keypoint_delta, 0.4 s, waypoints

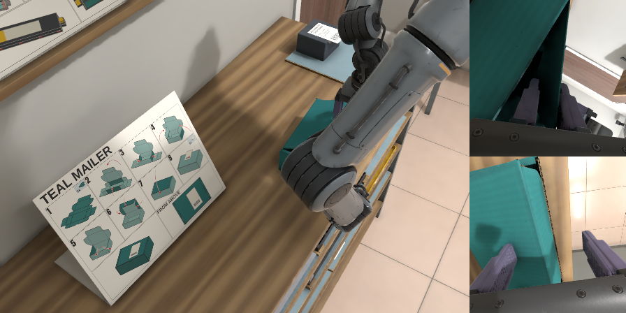R 311 888 976, -1 100 -1, 87 0 -50, 94. L 226 912 920, 3 24 97, -28 -93 23, 27. Base. Camera 1872, -1 72 69, 100 1 0

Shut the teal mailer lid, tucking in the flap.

R500504500501500501501500501 L499486433502504500500495502
